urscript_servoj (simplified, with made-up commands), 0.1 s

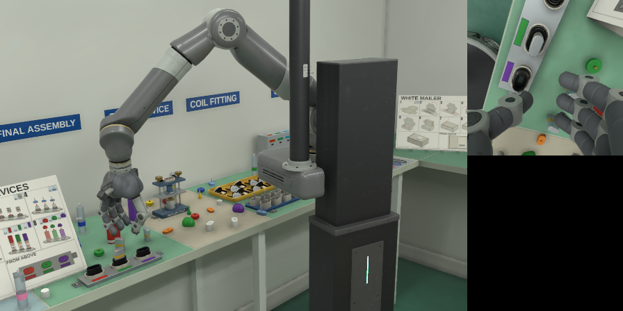R joints -83 43 -4 94 -22 53 35, 201 565 906, 14 -6 -99, 79 61 8, 29, tips 0 -28 176, 30 25 178, 0 25 178, -30 25 178. Torso joints 797. Base. Camera -1122 881 1434, 87 -43 -24, -45 -89 -3
servoj([-1.4486, 0.7491, -0.0722, 1.6411, -0.3816, 0.9199, 0.6024])
rq_move(206)
set_thumb([0.000, -0.028, 0.176])
set_index([0.030, 0.025, 0.178])
set_middle([0.000, 0.025, 0.178])
set_ring([-0.030, 0.025, 0.178])
set_torso([0.797])
set_base([0.000, 0.000, 0.0000])

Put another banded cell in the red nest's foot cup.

servoj([-1.3538, 0.7095, -0.0216, 1.7157, -0.3779, 0.8406, 0.4476])
set_thumb([0.000, -0.027, 0.175])
